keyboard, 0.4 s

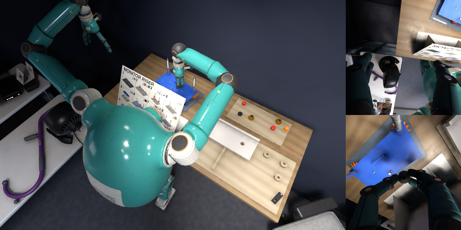R 6 875 774, -2 100 -1, 21 0 -98, 18, tips 0 -18 145, 12 16 146, -12 18 146. L -406 660 854, 0 100 -1, 88 -1 -48, 126, tips 0 75 145, 12 -74 147, -12 -74 147. Base. Camera 1876, -2 84 54, 100 3 0

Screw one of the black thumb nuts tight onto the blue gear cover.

R> a59 f28 w62 i1 q8 x15
